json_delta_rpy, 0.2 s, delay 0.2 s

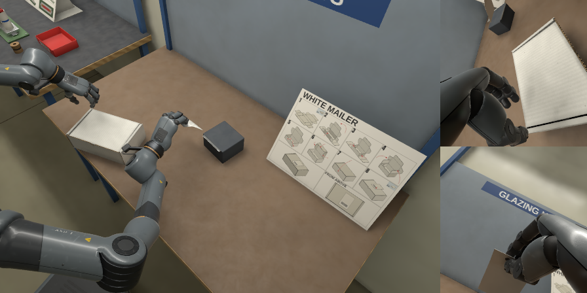R 666 -270 1061, 88 4 -48, 48 -12 87, 0, tips 17 39 122, 24 51 124, 6 51 125, -13 51 120. L 600 125 1014, 15 22 -96, -48 87 13, 42, tips 16 -17 123, 26 -76 125, 6 -76 124, -15 -76 121. Base. Camera 113 -755 1811, 54 31 -78, 50 -87 0

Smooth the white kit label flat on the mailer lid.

{"right": {"position": {"x": -15.0, "y": 40.4, "z": -2.2}, "rotation": {"roll": -0.5, "pitch": -0.2, "yaw": 3.2}}}
